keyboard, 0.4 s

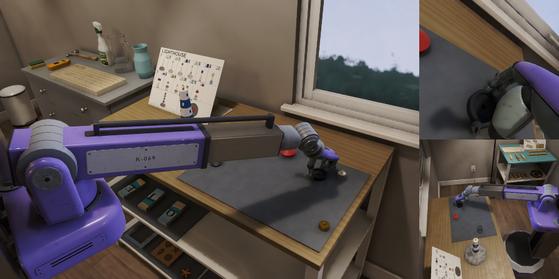R 314 742 894, 0 100 0, 82 0 58, 52, tips 15 12 122, 24 79 123, 6 79 122, -8 30 73, -16 31 63. Camera 1565, -5 54 84, 100 9 0

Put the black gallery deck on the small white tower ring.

> a11 r14 w6 x15 middle 0 1 1 ring 0 -1 -5 little 0 0 -4
